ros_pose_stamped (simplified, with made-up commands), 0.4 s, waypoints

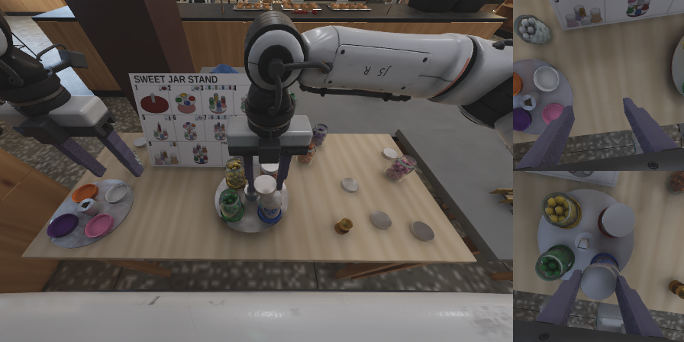R 359 -20 166, -1 -1 -100, 0 -100 1, 53. L 380 315 188, 0 0 -100, 1 -100 0, 76. Base. Head 0 53. Camera 144 0 496, 60 0 -80, 0 -100 0
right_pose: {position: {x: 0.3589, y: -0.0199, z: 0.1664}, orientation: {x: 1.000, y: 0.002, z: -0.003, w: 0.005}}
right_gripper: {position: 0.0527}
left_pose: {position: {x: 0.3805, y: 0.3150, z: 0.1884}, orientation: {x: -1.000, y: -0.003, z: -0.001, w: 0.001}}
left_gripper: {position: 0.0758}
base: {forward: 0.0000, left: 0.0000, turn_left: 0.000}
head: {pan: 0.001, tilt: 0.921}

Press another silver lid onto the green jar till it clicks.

right_pose: {position: {x: 0.3531, y: 0.0640, z: 0.1596}, orientation: {x: 1.000, y: 0.002, z: 0.000, w: -0.001}}
right_gripper: {position: 0.0428}
left_pose: {position: {x: 0.3803, y: 0.3148, z: 0.1887}, orientation: {x: -1.000, y: -0.003, z: -0.001, w: 0.000}}
base: {forward: -0.0002, left: 0.0000, turn_left: 0.000}
